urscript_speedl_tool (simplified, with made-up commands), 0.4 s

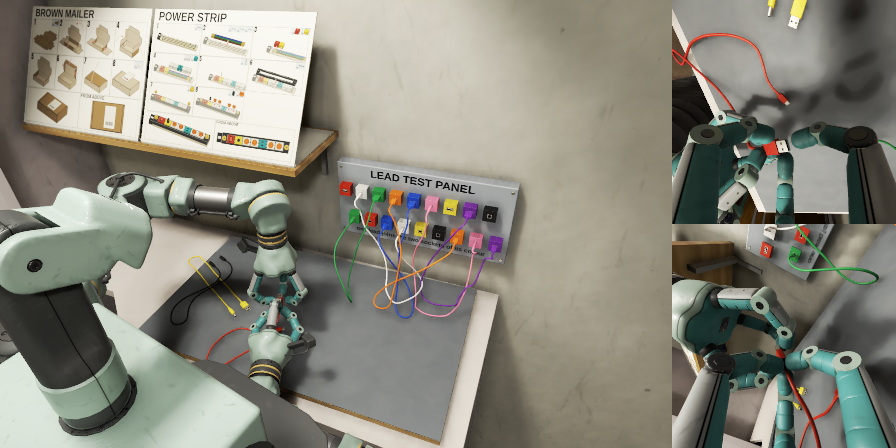R -160 686 709, 6 -8 99, -9 99 9, 6, tips 0 -9 132, 11 4 134, -9 7 134. L -156 689 730, 0 100 -9, 5 9 99, 23, tips 0 17 129, 19 -8 132, -18 -8 131. Base. Camera 799, -3 56 83, 100 6 0

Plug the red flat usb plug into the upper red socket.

right: speedl(in_tool([0.000, -0.001, -0.001, 0.00, 0.00, 0.00]), a=5)
right: rq_move(255)
right: set_thumb([0.000, 0.000, 0.000])
right: set_index([0.000, 0.000, 0.000])
right: set_middle([0.000, 0.000, 0.000])
left: speedl(in_tool([0.018, 0.029, -0.036, 0.00, 0.00, 0.00]), a=5)
left: rq_move(208)
left: set_thumb([0.000, 0.006, 0.005])
left: set_index([-0.001, -0.003, 0.000])
left: set_middle([-0.002, -0.003, 0.001])
set_base([0.000, 0.000, 0.000])
